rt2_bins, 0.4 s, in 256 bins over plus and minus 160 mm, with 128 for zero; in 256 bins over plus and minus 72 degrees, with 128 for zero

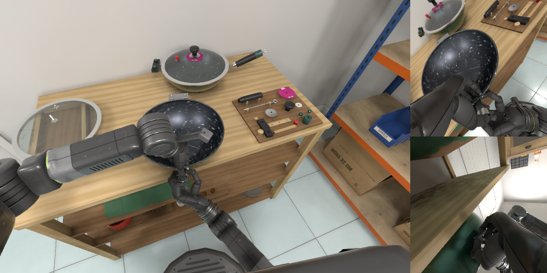R 389 4 59, 79 -2 61, 3 100 -1, 2, tips 19 34 105, 19 58 107, 6 45 75, -9 41 67, -21 40 61. L 367 -1 83, -36 -6 -93, -93 16 34, 49, tips 15 -17 124, 21 -78 125, 4 -83 125, -12 -75 121, -28 -90 109. Base. Head -10 52. Camera 65 -12 630, 60 -11 -79, -17 -98 0

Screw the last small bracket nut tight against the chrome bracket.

0 128 128 128 128 128 128 255 119 130 129 135 125 128 128 128 128 128 128 128 128 128 128 128 128 128 128 128 128 165 128 128 128 128 128 128 128 128 128 128 128 128 128 128 128 128 128 128 128 128
